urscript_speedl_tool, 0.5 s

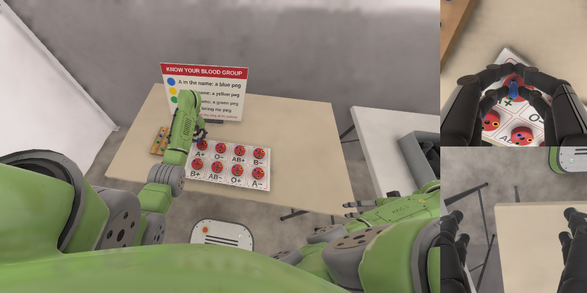R 558 656 85, 0 100 0, -99 0 16, 126, tips 18 -74 147, 18 74 147, -18 74 147, -18 -74 147. L -118 701 464, 0 100 0, 90 0 44, 0, tips 18 7 146, 18 -6 146, -18 -13 147, -18 13 147. Base. Camera 765, 0 87 50, 100 0 0

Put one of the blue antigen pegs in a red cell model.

speedl(in_tool([0.000, 0.000, 0.000, 0.00, 0.00, 0.00]), a=5) # right
rq_move(0) # right
set_thumb([0.000, 0.000, 0.000]) # right
set_index([0.000, 0.000, 0.000]) # right
set_middle([0.000, 0.000, 0.000]) # right
set_ring([0.000, 0.000, 0.000]) # right
speedl(in_tool([-0.001, 0.001, 0.012, 0.00, 0.00, 0.00]), a=5) # left
rq_move(255) # left
set_thumb([0.000, 0.000, 0.000]) # left
set_index([0.000, 0.000, 0.000]) # left
set_middle([0.000, 0.000, 0.000]) # left
set_ring([0.000, 0.000, 0.000]) # left
set_base([0.000, 0.000, 0.000])
